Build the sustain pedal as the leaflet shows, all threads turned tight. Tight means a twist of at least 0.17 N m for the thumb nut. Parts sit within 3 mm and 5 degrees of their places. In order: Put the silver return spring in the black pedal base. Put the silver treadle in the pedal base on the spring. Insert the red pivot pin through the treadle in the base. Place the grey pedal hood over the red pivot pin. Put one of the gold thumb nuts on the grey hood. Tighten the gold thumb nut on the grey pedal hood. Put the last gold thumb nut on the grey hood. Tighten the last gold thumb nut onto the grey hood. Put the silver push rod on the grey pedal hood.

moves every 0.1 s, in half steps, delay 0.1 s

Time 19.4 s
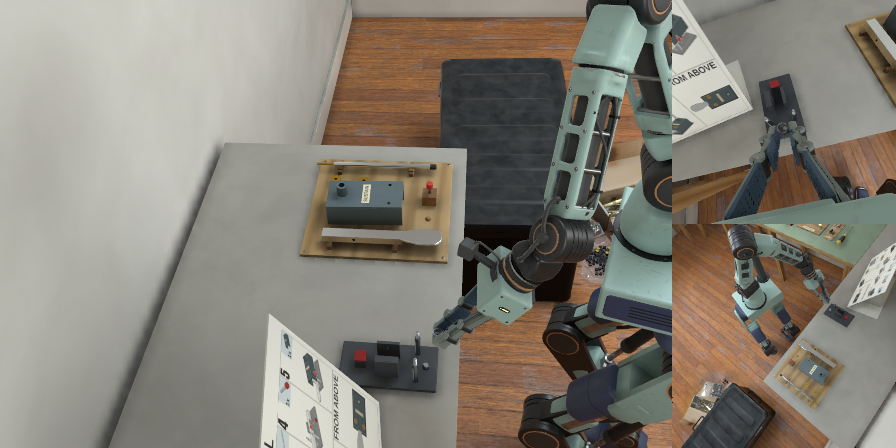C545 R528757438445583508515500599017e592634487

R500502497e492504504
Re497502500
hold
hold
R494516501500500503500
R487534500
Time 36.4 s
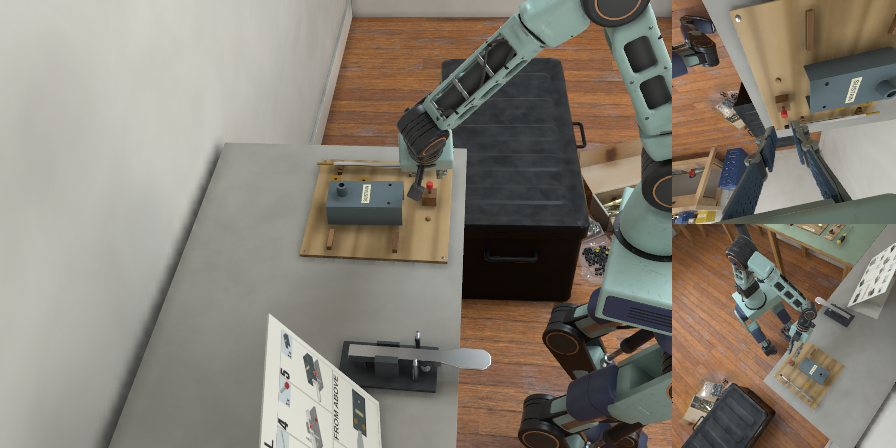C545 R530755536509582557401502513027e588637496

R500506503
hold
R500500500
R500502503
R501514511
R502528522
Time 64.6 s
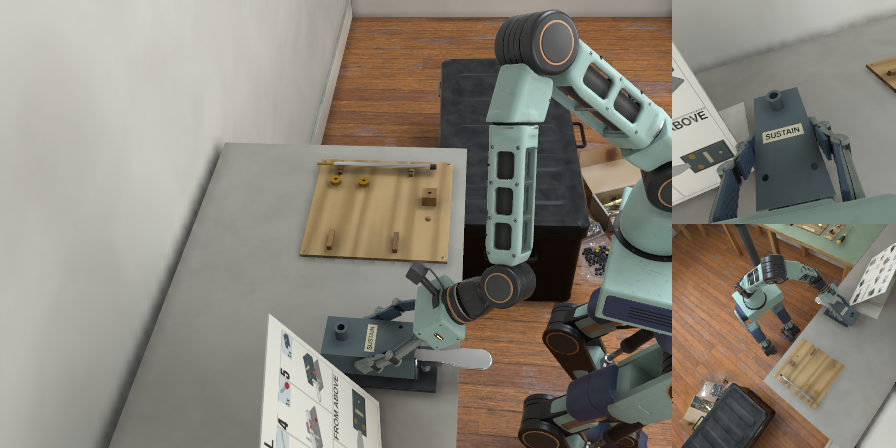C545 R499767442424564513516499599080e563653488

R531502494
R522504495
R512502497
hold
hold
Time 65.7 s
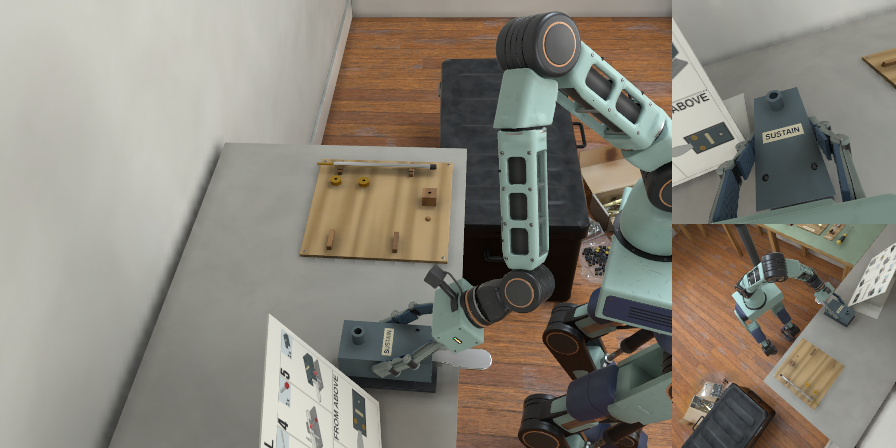C545 R504770441424564512515499599080e563654487

R500508500
R500510500
R500510500
R500510500
R502508501
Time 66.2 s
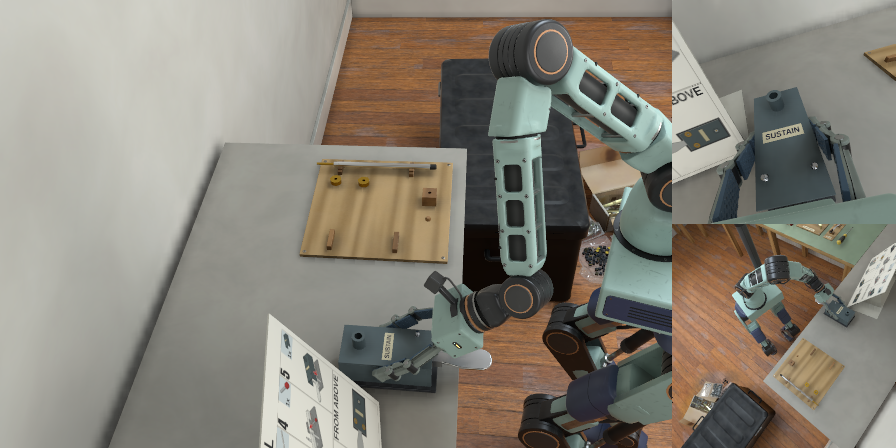C545 R504773441424564512515499599080e560656486

R502506501
R500498500
hold
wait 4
R502500501500500500515
hold
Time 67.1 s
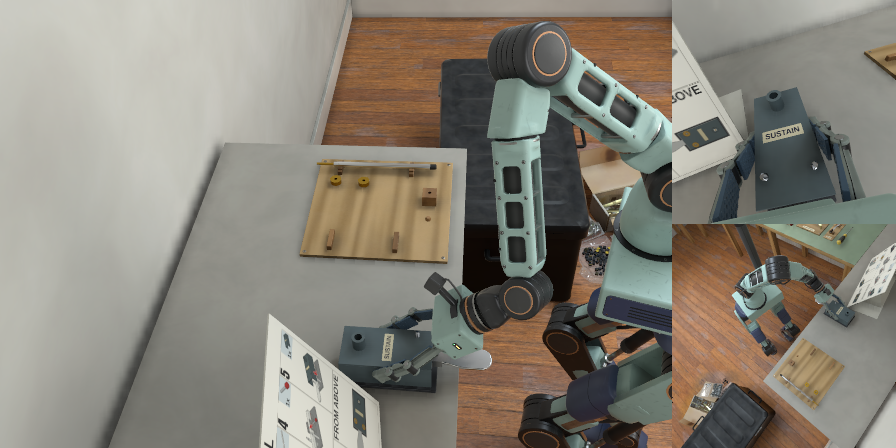C545 R504773441424564512515499599080e560656486

hold
R500500500
hold
hold
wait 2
R511484499
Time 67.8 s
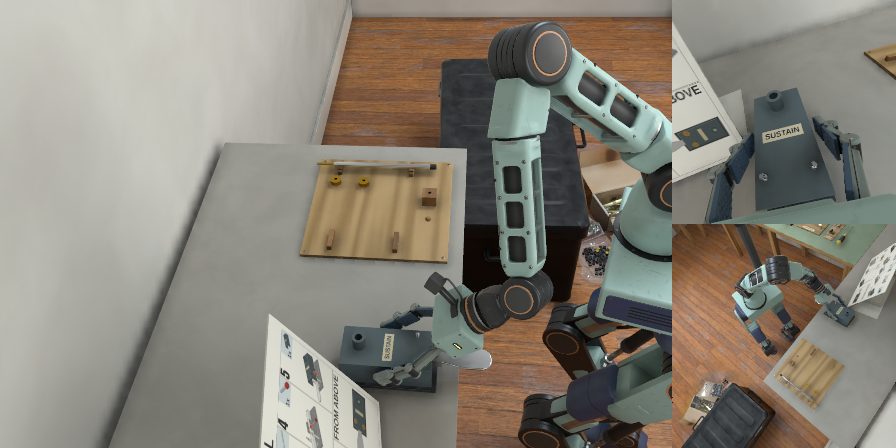C545 R504773441424564512515499599095e560656486

R522468498
R528456497
R526454500501500498460
R520448511501502496460
R514444524501504493460
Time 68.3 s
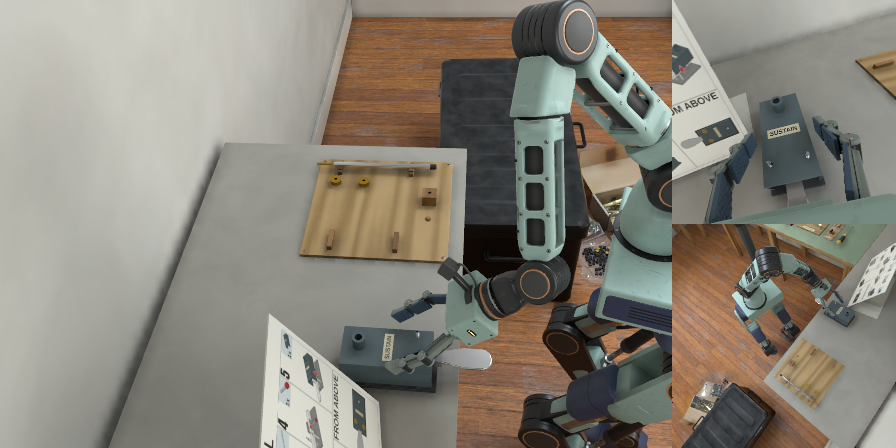C545 R510761442425565513516499599088e572646487

R508446547502504488460
R503448569501504486460
R497456587501506483500
R494464597502508481500
R491470601502508481500
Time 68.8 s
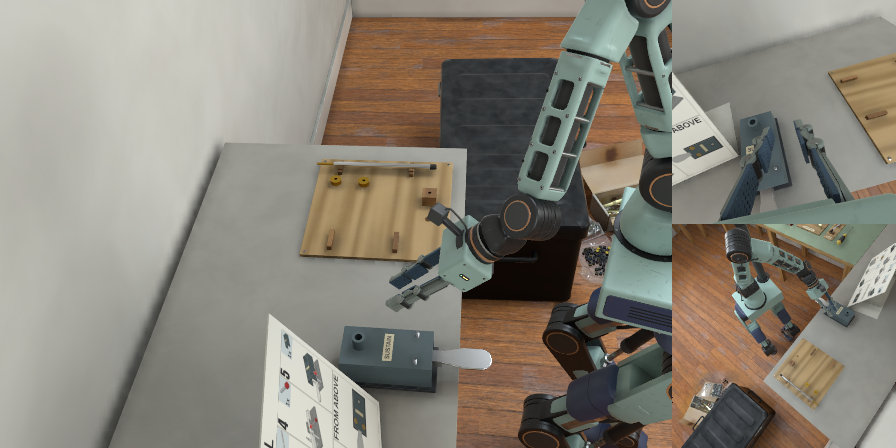C545 R510748462436575517520495598036e599632492

R491478601501508480500e551486510
R487482605501510480500
R487488605499510479500
R487492605498508478500
R487496605498508478500
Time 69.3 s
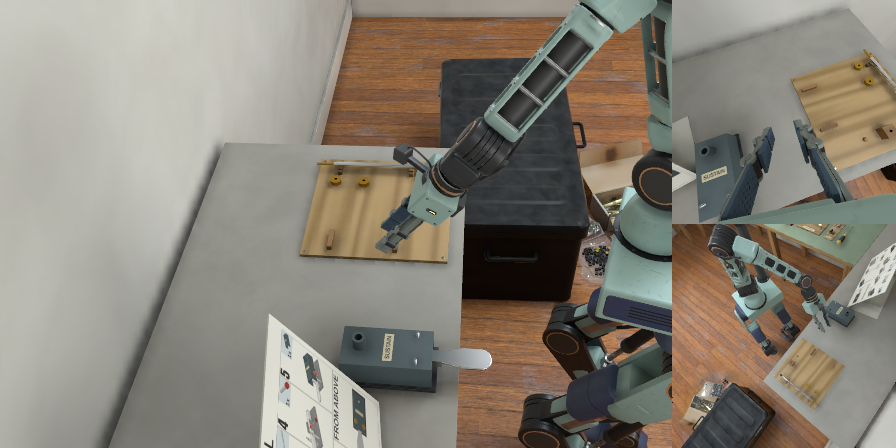C545 R507743490453586520527493596036e607630498

R489498607496508479500e480520573
R489500604495506478500e477526584
R487504605493506479500
R485508606491506480500
R486512604489504481500
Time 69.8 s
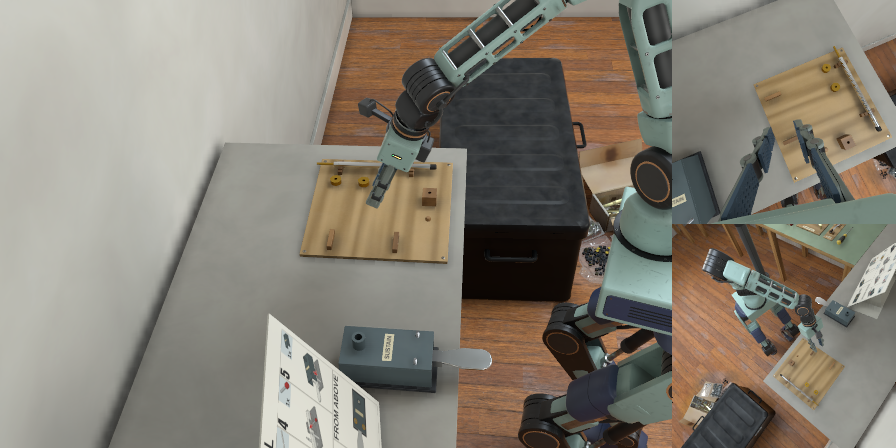C545 R503744518473595516531493595036e600638521

R485514606489504481500
R486520601491504483500
R486526601491504483500
R485534598490502484500
R484542590491500485500
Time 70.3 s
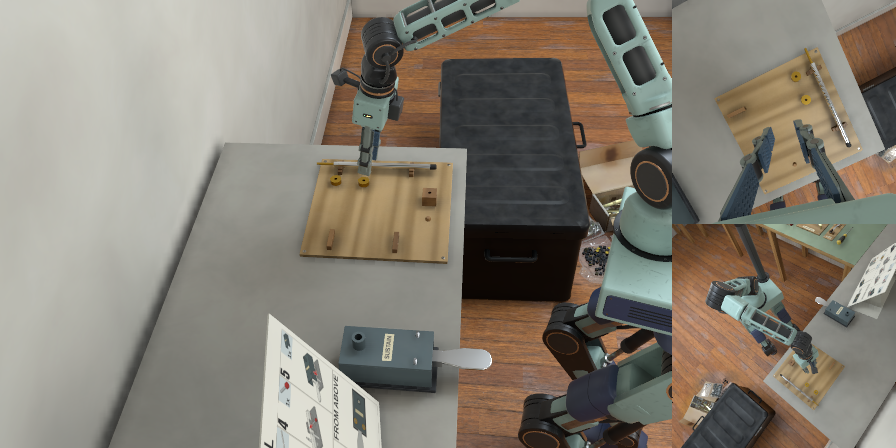C545 R498752549492600504533498594036e590655541

R487550574493500489500
R491556557495502491500
R496550537496502492500
R497540520498500496500
R499522507
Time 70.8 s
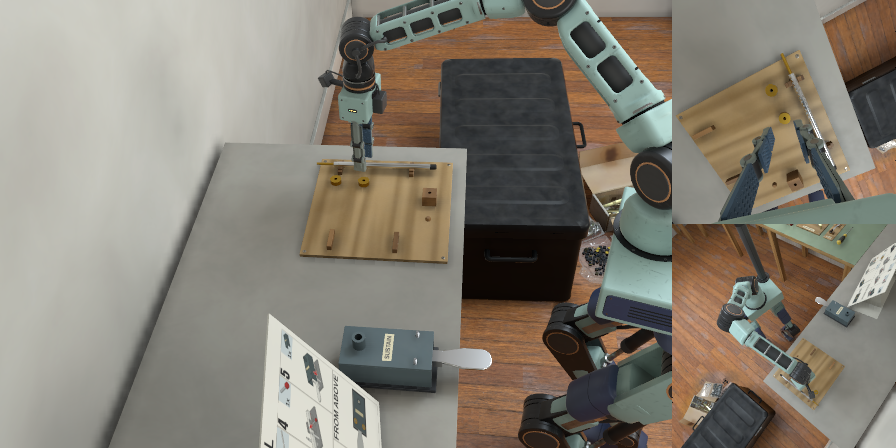C545 R497765560500600500533500594036e581670549

R499506502
hold
hold
R498518499
R497538497
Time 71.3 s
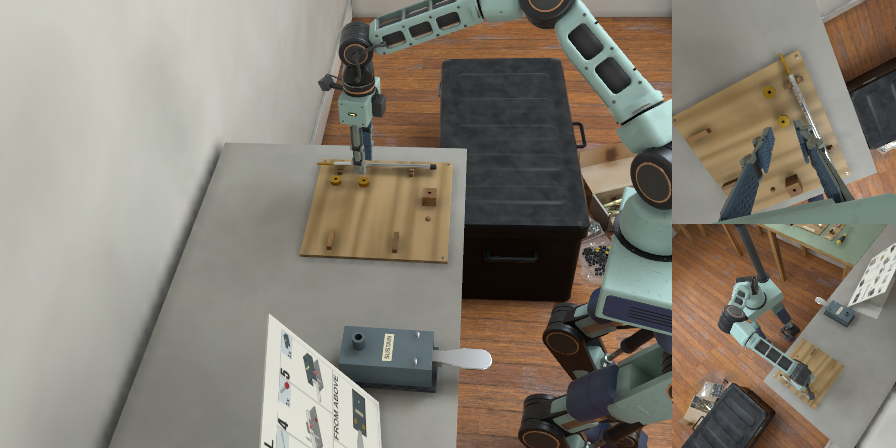C545 R496766560500600500533500594036e581670549

R498550499
R499550502
R500542500
R498530499
R500514500
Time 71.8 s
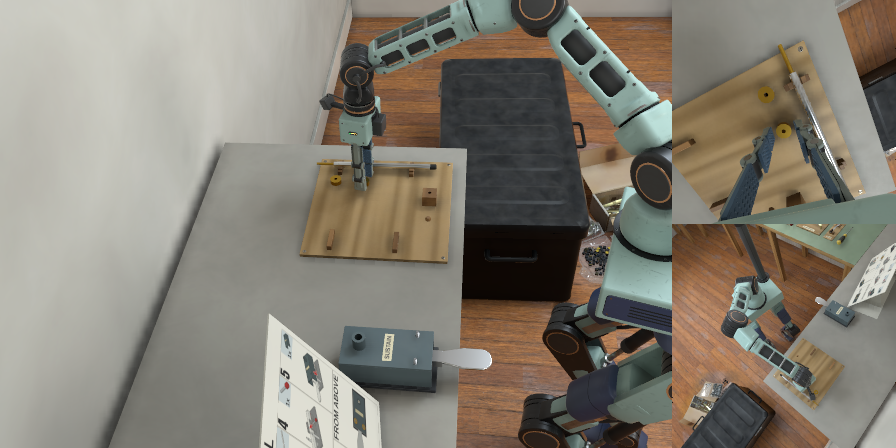C545 R496778560500600500533500594036e579676551

hold
hold
R500500500500500500482
hold
hold
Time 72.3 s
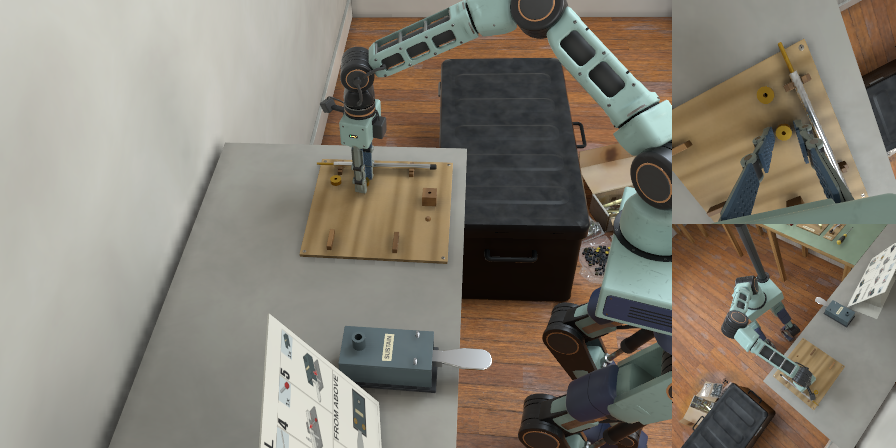C545 R496779560500600500533500594026e579676551

hold
hold
hold
R500480500500500500493
R501458496500498500504
R503438487500492500500
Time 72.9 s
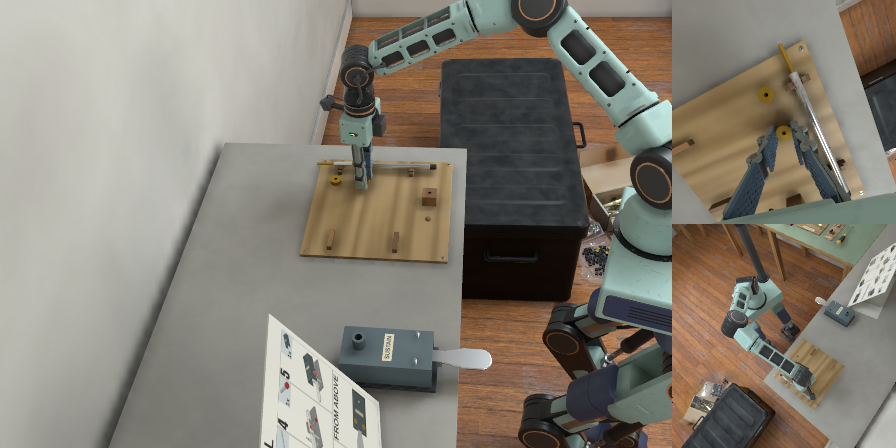C545 R496774560500600500533500594024e580674550

R506432474500484500500
R509432451501478498500
R512434430500474497500
R513442416498470499500
R515452407498466499500
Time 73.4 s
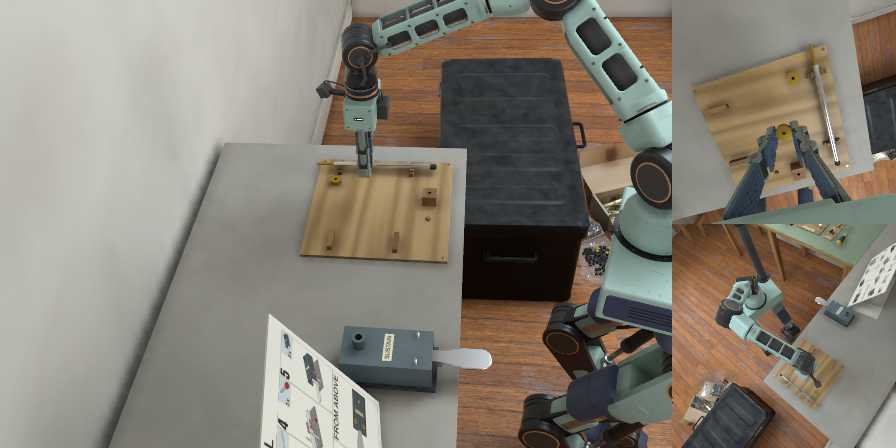C545 R499756545500600500512500599024e585662544

R518460401500464500500
R516466400501462498500
R516470397498460499500
R516474397498460499500
R519478397498458499500
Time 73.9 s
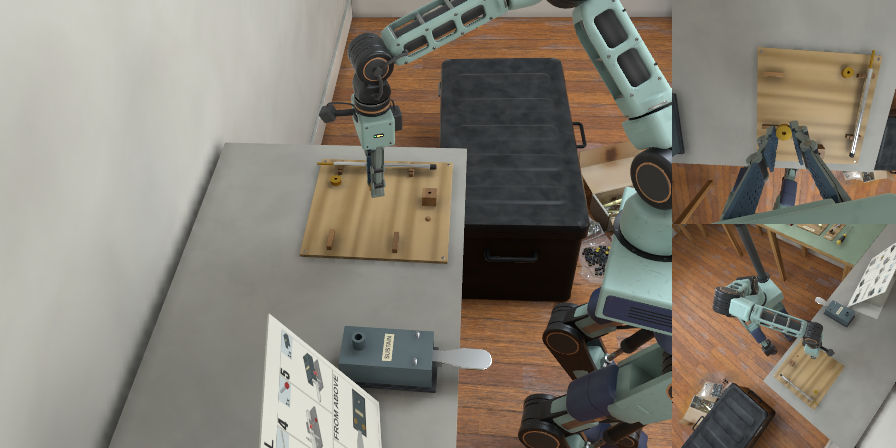C545 R504746515499600501471499596024e587653536

R518482394498456499500
R517486393498458499500e487496482
R515488394500458500500
R517492393500456500500
R517494396498458499500
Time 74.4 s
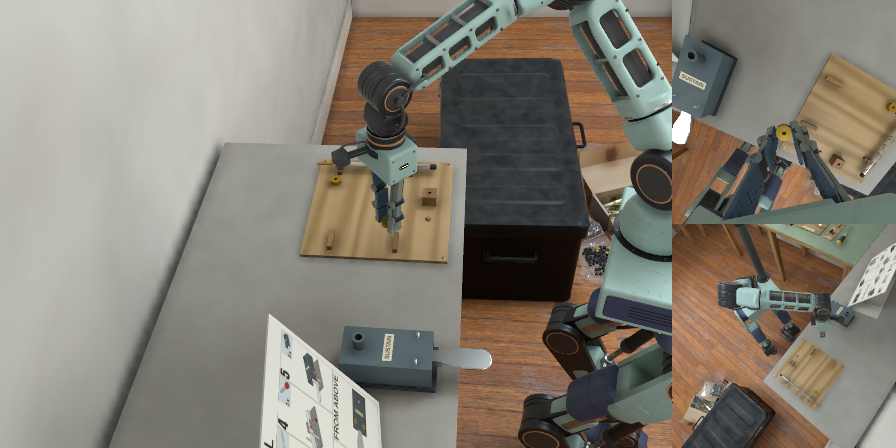C545 R509743485499600500435499576024e584651530

R517498396498460499500
R517502393498460499500
R515508394500462500500
R514514393500462500500
R514522396500466500500
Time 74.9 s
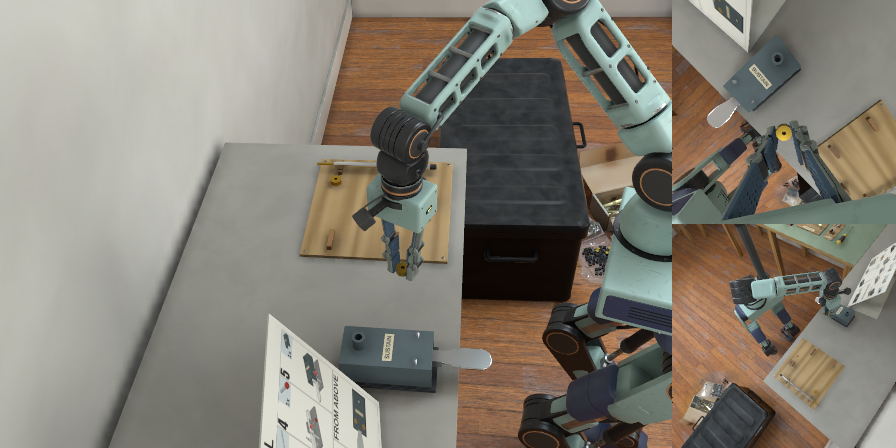C545 R513744459500600501413500550024e573653520

R512530402497468500500
R510540413497472500500
R507546431497478500500
R503544454499484502500
R501538473500488500500
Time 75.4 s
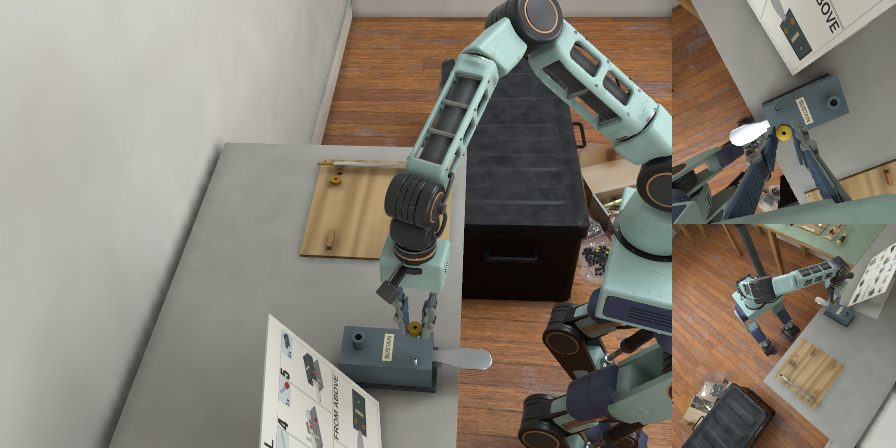C545 R516755438500600500404500528024e561660509

R500522487
hold
hold
hold
hold
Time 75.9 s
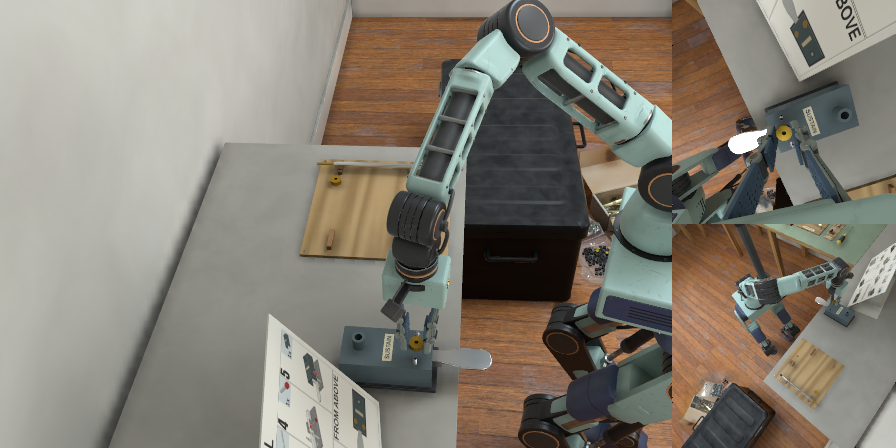C545 R516758436500600500403500525024e560661508

R500500497
R498502493
R498504490
R498504490
R498504490
R498504490
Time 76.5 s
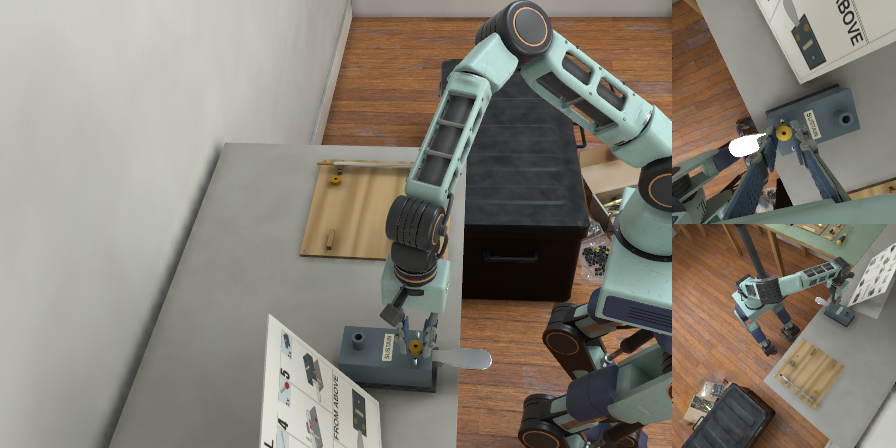C545 R515759434500600500403500525024e558662506

R496506492
R498508493
R500510497
R501510498
R500510500
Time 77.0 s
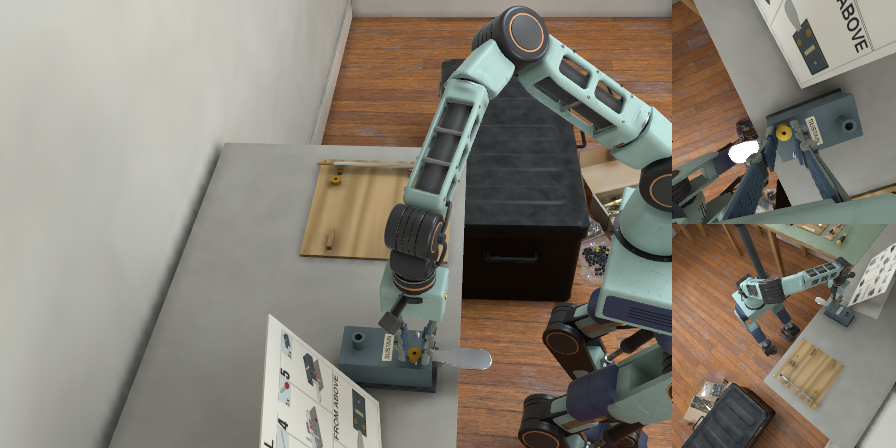C545 R515761433500600500403500525024e557663505

R500510500
R500512500
R500512500
hold
R500500500
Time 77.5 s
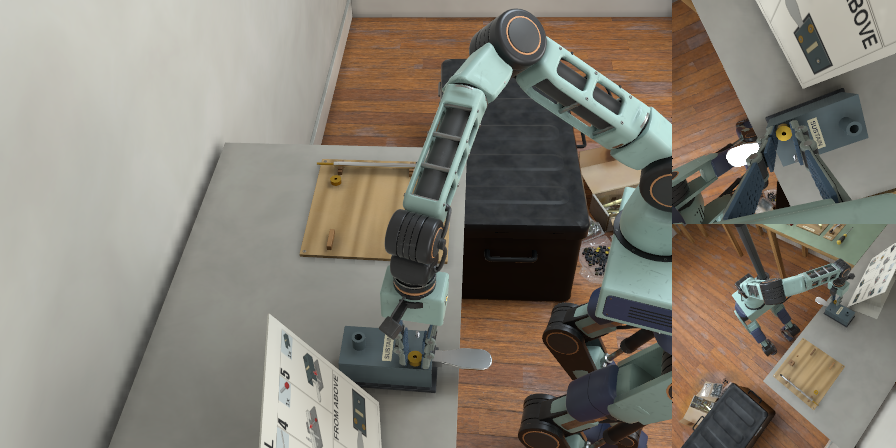C545 R515763432500600500403500525023e556664505

hold
hold
hold
hold
hold
R500498500499546502492
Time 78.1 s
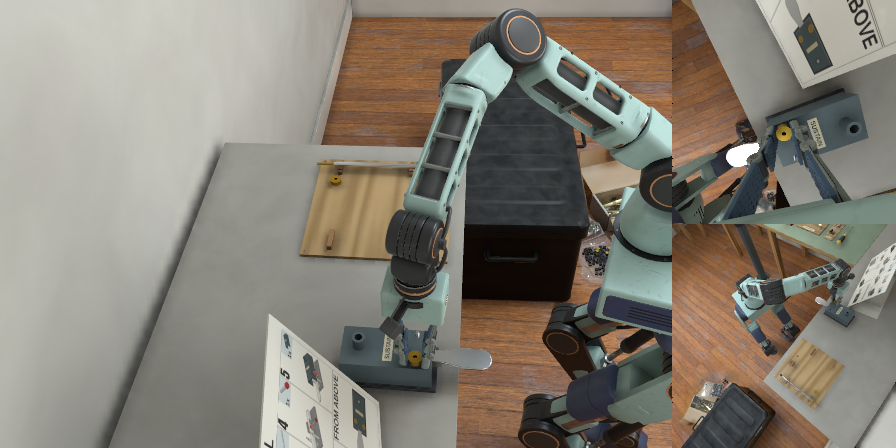C545 R515763432500600500404500529023e556664505

R500498500497592500500
R498498499498610499500
R498498499500610500500
R498498499500608500500
R500498500499612502500
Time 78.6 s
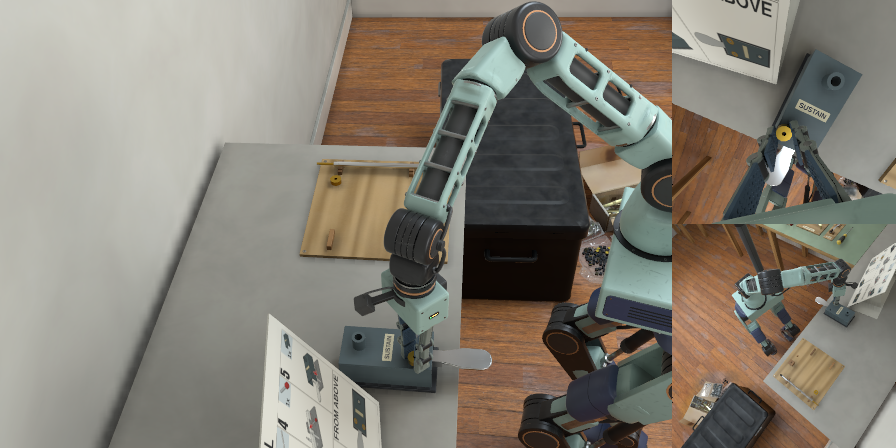C545 R515763433500600500466500594023e561656498

R501498498500612500500
R501498498498610499500
R501498498497608500500
R500498497500608500500
R500498497500610500500e512488479
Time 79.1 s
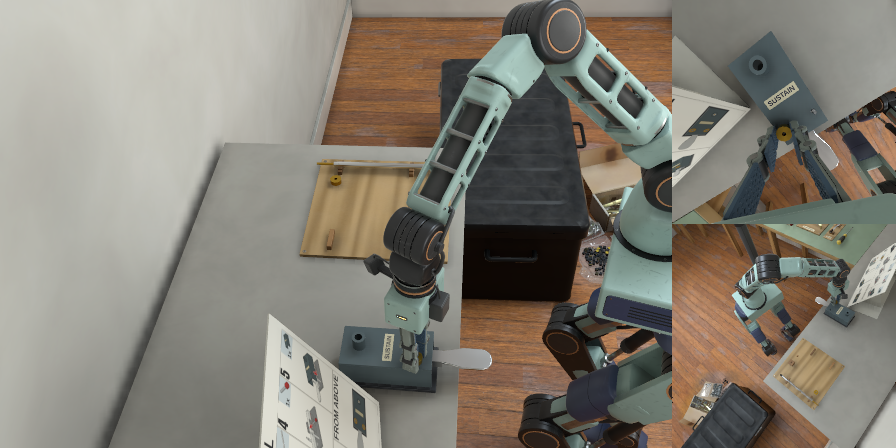C545 R515763433500600500564500577023e567650490

R500498497497610500504e506494492
R500498497497610500500e504498498
R500498497497596500510
R500498497500518500508
R502500501502436501500
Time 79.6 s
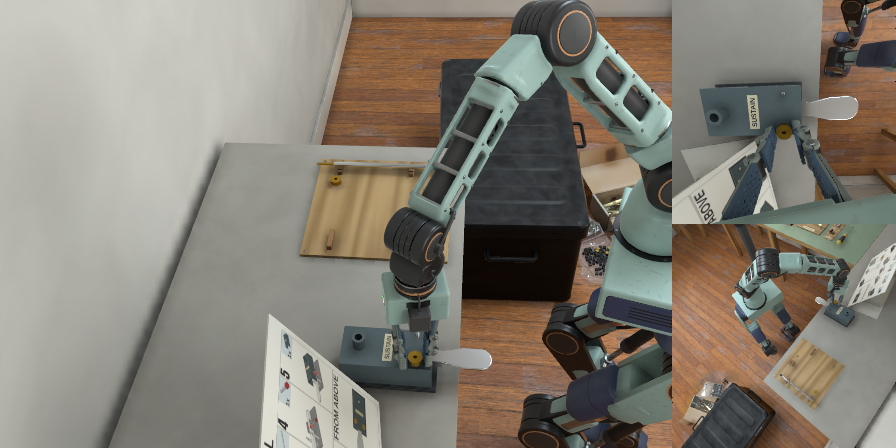C545 R515763432500600500599500512032e568649488

R500502503500396500500
R499502502500388500500
R499500502502390501500
R500500500502390501500
R500500500503390500500e475530534
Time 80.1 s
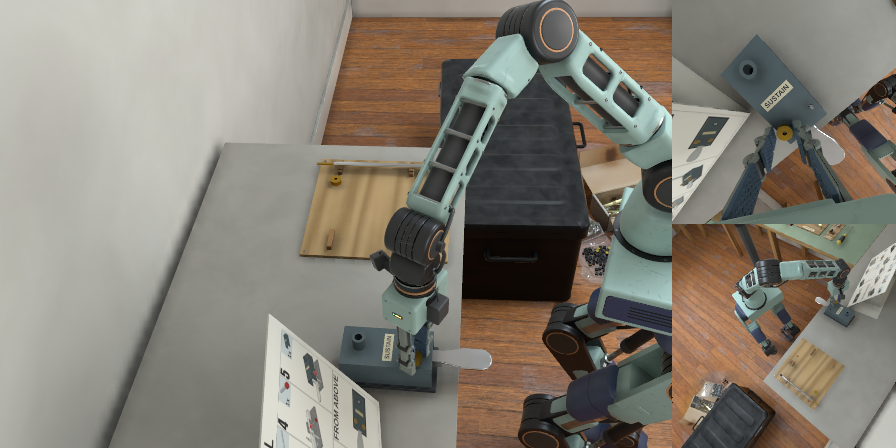C545 R515763432500600500542500591031e563654496

R500502500503390500500
R499502502502390501500
R500500500500390500500
R500500500500390500500
R500500500502390501500
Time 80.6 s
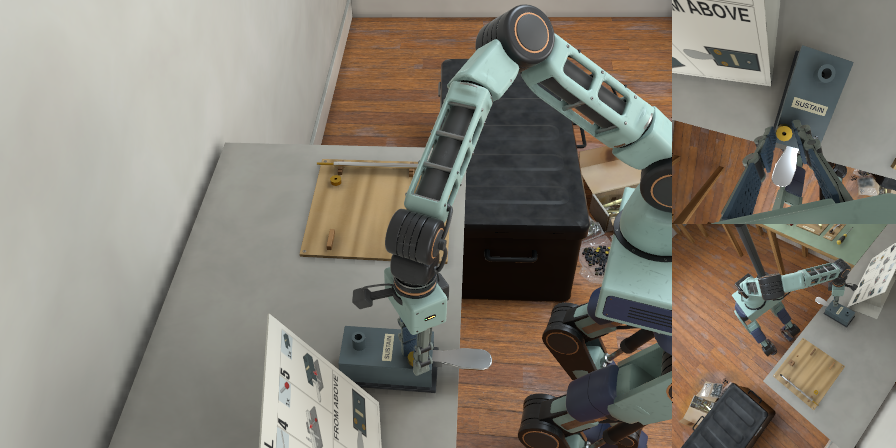C545 R515763432500600500434500575031e557663505

R502500501502392501500
R502500501503390500500
R499502502503388500500
R497502500500390500500e480540522
R500500500500390500500
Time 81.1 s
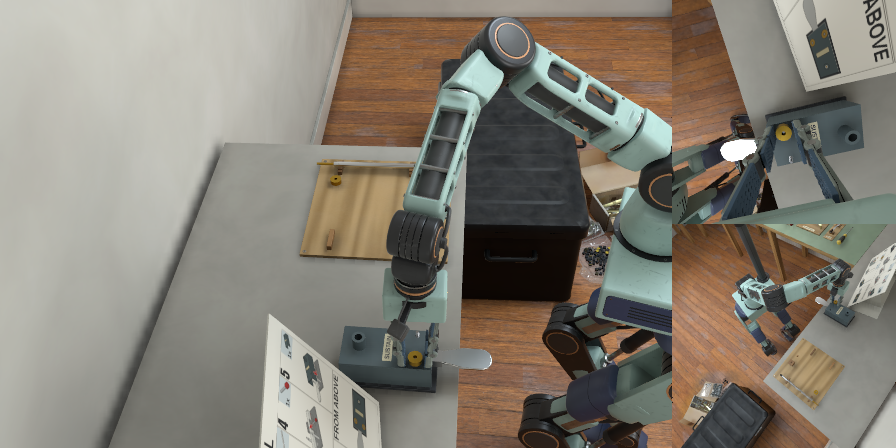C545 R515763433500600500402500481031e552672510

R502500501502390501500
R502500501503388500500
R500500500503390500500
R498500499500392500500e486538512
R500502500500390500500
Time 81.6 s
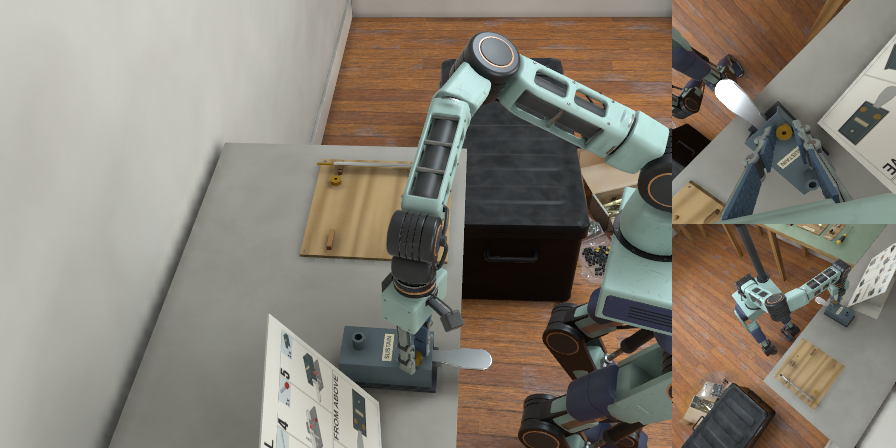C545 R515763432500600500457500410031e549681514

R499502502502388501500
R500500500502402501486
R501500498501482498500e496508499
R500500500500566500500
R499500502500606500500
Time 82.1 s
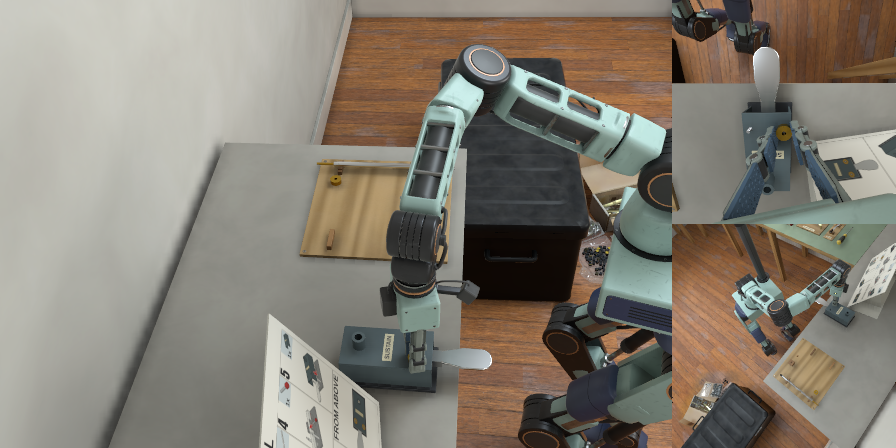C545 R515763432500600500493500400023e547684515

R502500501500610500500
R500500500498612499493e512472492
R500500500498612499500
R500500500500612500504
R500500500500612500500
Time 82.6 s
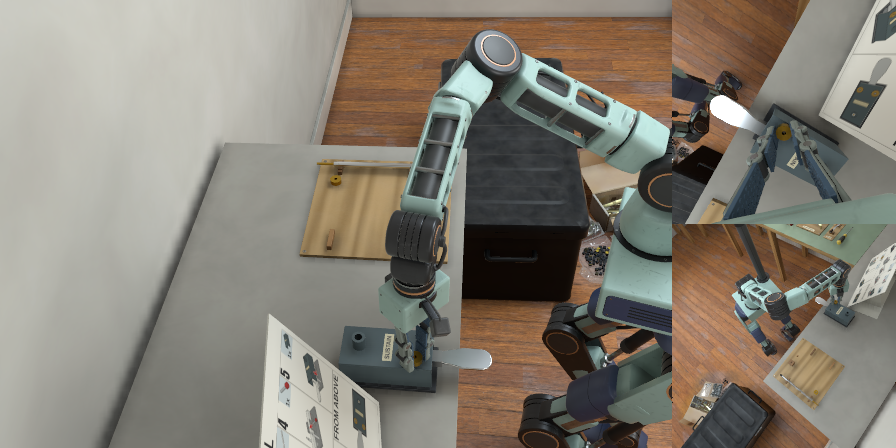C545 R515763433500600500406500466023e551675511

R500500500499612502500e514468488
R500500500499610502500
R498500499498610499500
R498500499498612499500
R498500499499610502500
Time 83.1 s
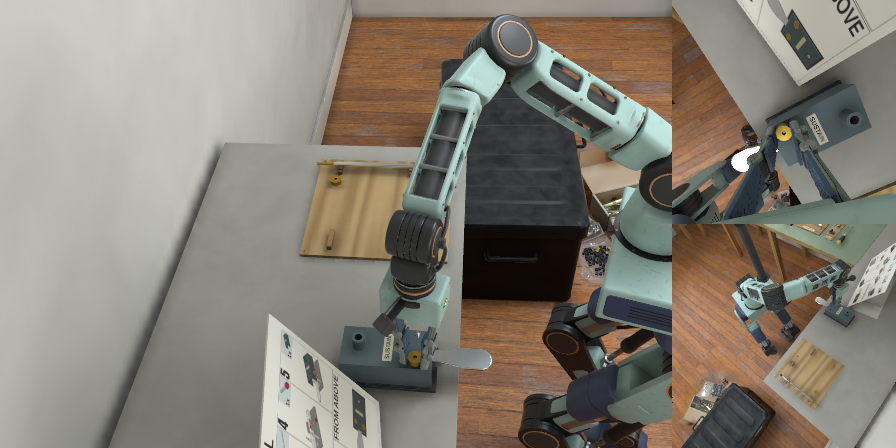C545 R515764433501600500423501564023e555666507

R498500499499610502500
R498500499499610502500
R498500499500612500500
R498500499500610500500
R498500499499610502500e517476475
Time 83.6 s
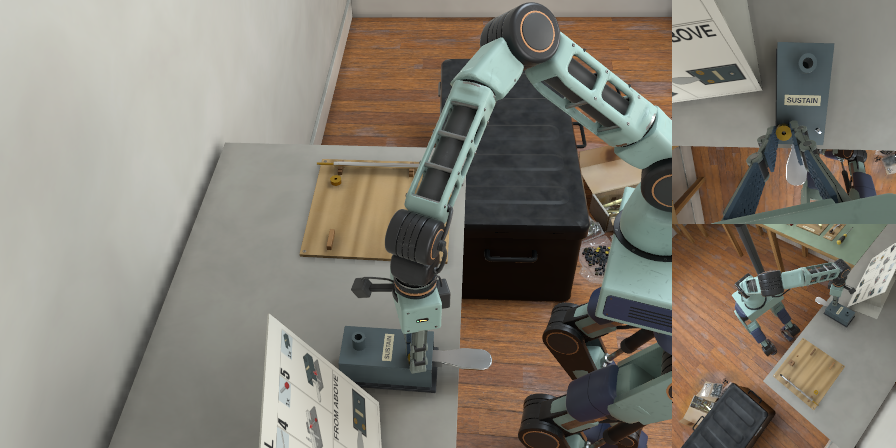C545 R515764433500600500507500600023e561657499

R498500499497610500500
R498500499497612500500
R498500499500612500500
R498500499500610500500
R498500499497612500500
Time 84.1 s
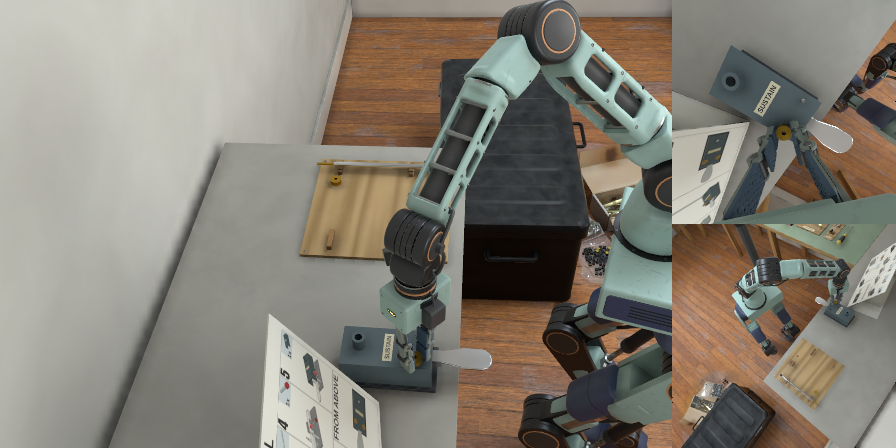C545 R515764433500600500594500534023e566651492

R498500499497602500500
R498500499500564500500
hold
hold
hold
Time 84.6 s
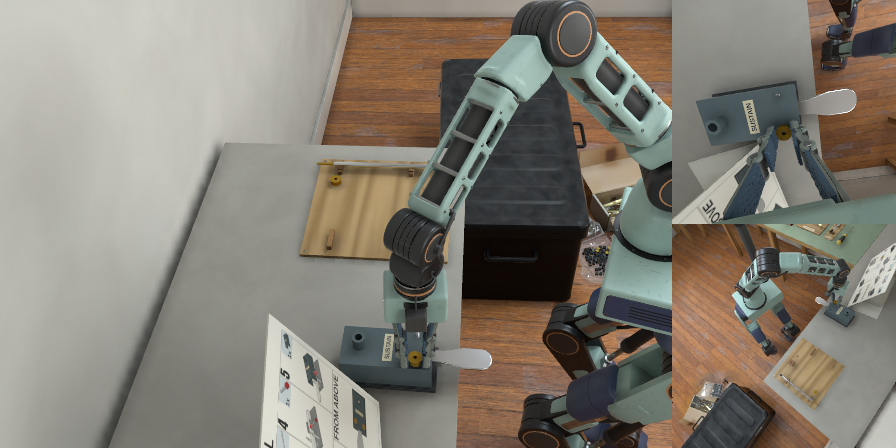C545 R515764433500600500600500495023e568649487

R500500500500452500510
R500500500502406501509
R500500500502388501500
R500500500502388501500
R499500502500388500500
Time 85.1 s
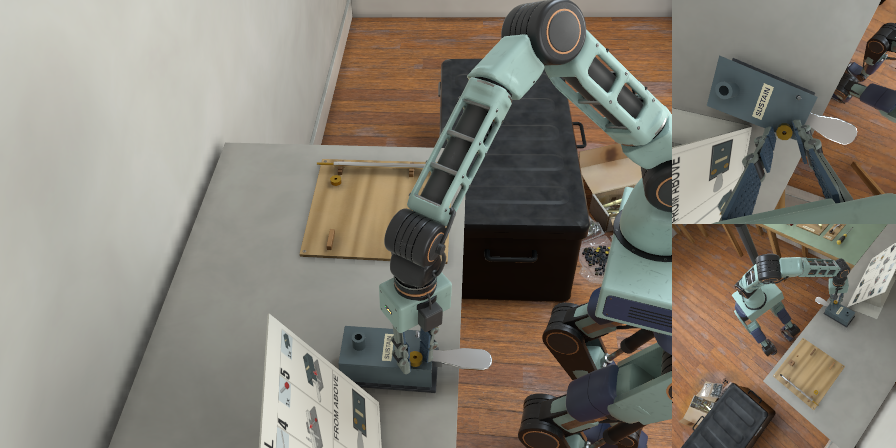C545 R515764432500600500575500566032e565652493

R500500500500390500500
R502502501502390501500
R502502501502388501500
R500500500503390500500e475534531
R499500502503392500500
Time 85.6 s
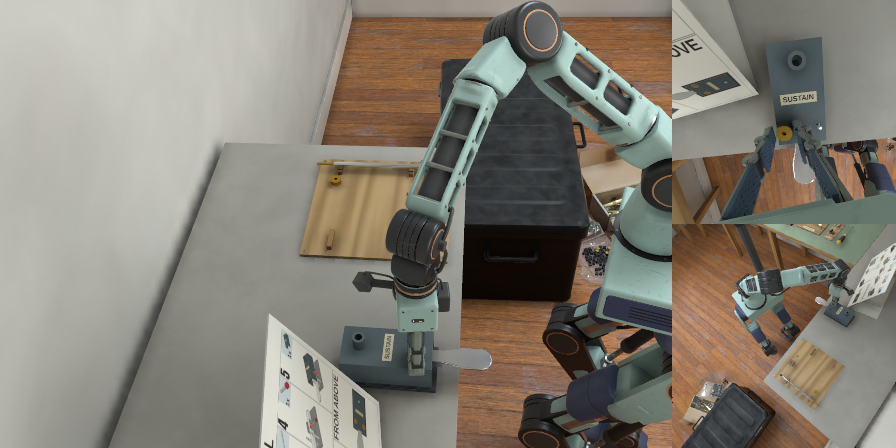C545 R515764432500600500480500598032e559660502

R499500502502390501500
R500500500500388500500
R500500500500390500500
R500502500502390501500
R500500500502392501500
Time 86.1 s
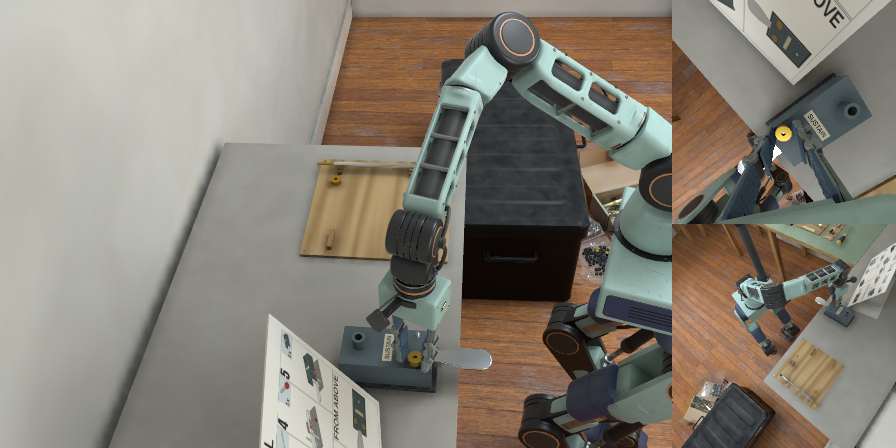C545 R515764433500600500405500532032e554669509

R500500500503392500500
R500500500503390500500e482540516
R500502500500390500500
R499502502500390500500
R500500503502390501500
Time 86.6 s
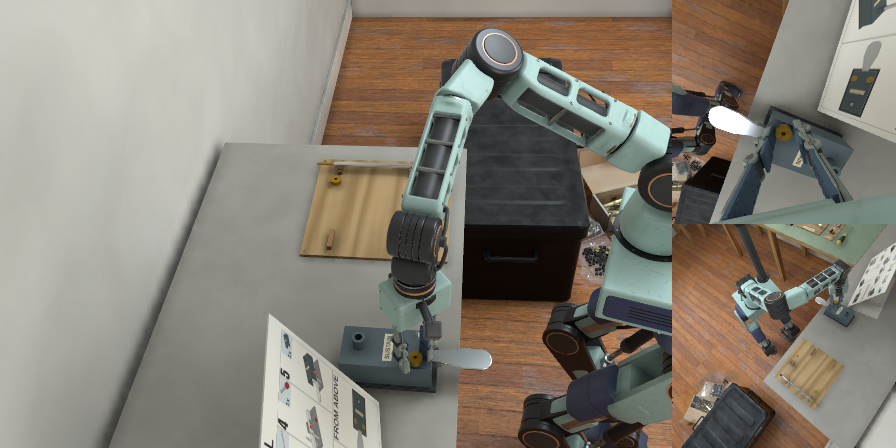C545 R515764433500600499432499426032e550678513

R501500498502390501500
R500500500503390500500e487534507
R500500500503390500500
R500500500502406501485
R500500500500482500500
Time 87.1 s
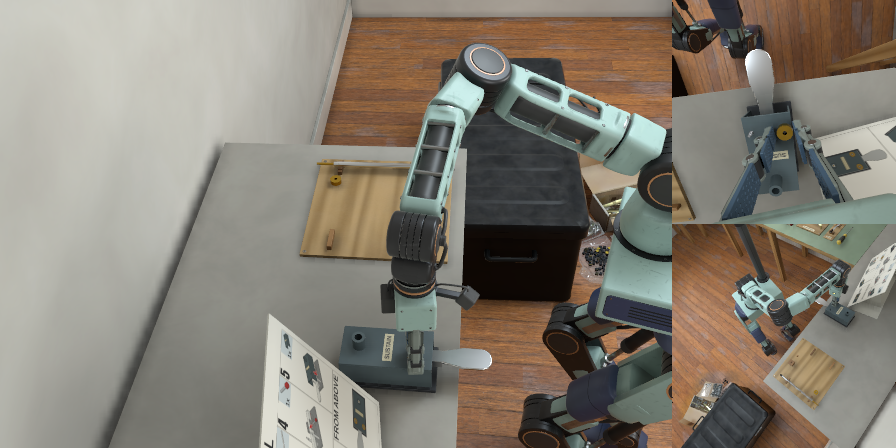C545 R515764433500600500515500401031e547686515

R500502500498566499500e504486495
R499500502500604500500
R499500502500612500500
R499500502498612499493e510472490
R499500502498614499500
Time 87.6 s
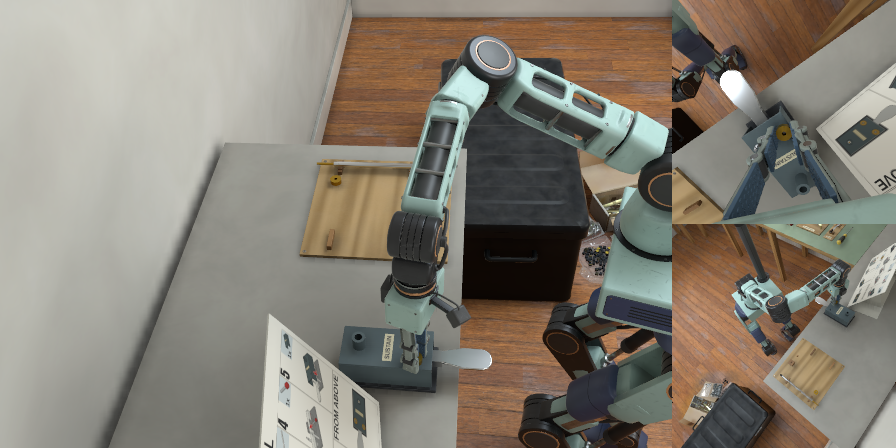C545 R515764432500600500436500423023e549680513

R499500502500612500500
R500500500500610500504
R500500500500610500500e514470486
R500502500500610500500
R500502500499610502500
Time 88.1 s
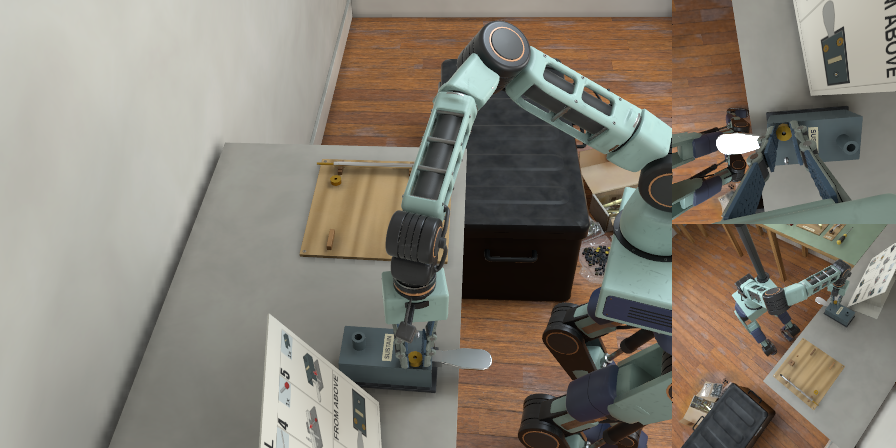C545 R515764432500600500401500517023e553671509

R500502500499612502500
R498502499498610499500
R498500499498610499500
R498500499500610500500e516470477
R498500499500610500500
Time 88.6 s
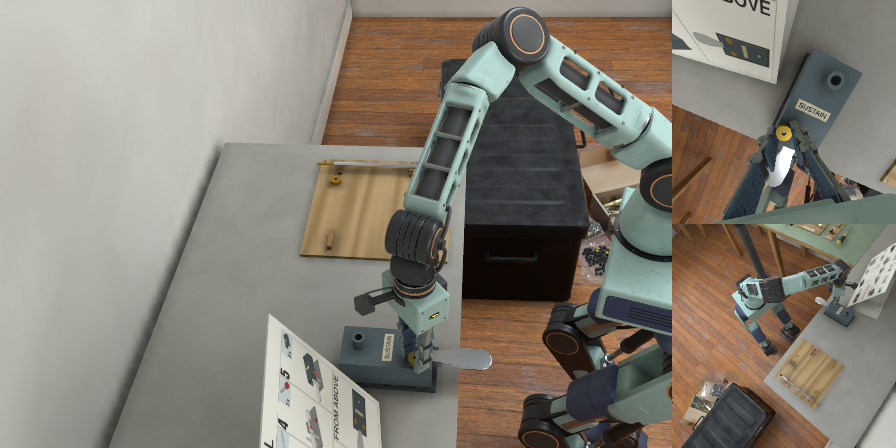C545 R515764433500600500465500594023e558662503

R498500499499612502500
R498500499499610502500
R498500499498610499500
R498500499498608499500
R498500499499608502500
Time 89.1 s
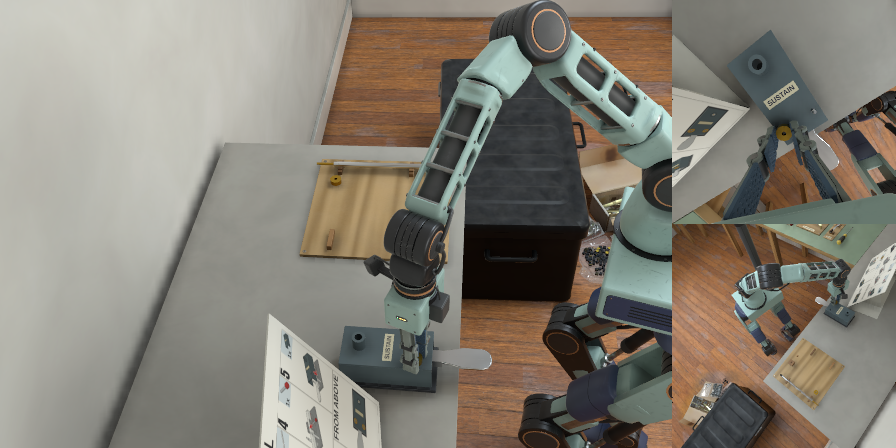C545 R515764433501600500564500577023e563654495

R498500499499610502500
R498500499497612500500
R500500497498596499510
R500500497500516500509
R498500499502432501500
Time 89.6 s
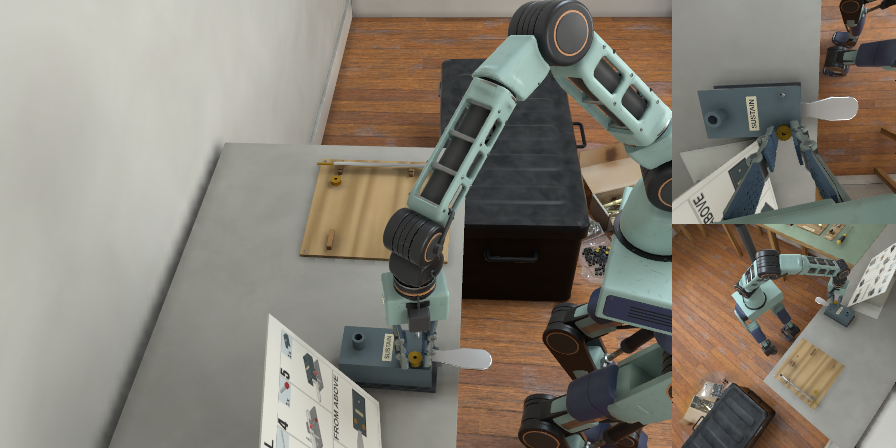C545 R515764432500600500599500512031e567650489

R500502503502396501500
R500500503502390501500e478524537
R502500501502390501500
R500500500502388501500
R500502500502390501500
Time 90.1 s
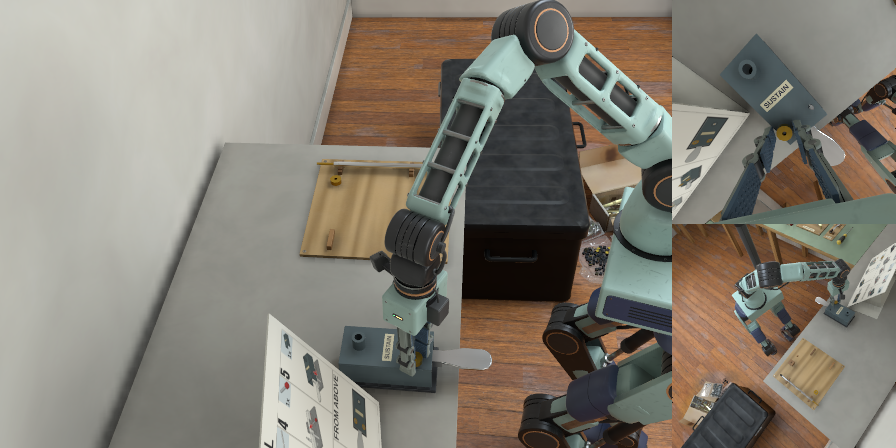C545 R515764432500600500542500591032e562656498

R500502500503390500500
R500500500501390498500
R500500500500392500500
R500500503502390501500
R500500500502388501500
